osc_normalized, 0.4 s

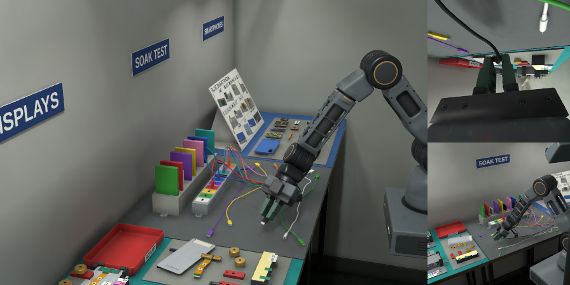R 528 193 64, 40 51 -76, -89 42 -18, 13. Base. Camera 374 1641 802, 20 -92 -34, -98 -21 0

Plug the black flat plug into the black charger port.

[0.073, -0.326, 0.226, -0.406, -0.364, 0.579, 0.99, 0.000, 0.000, 0.000]
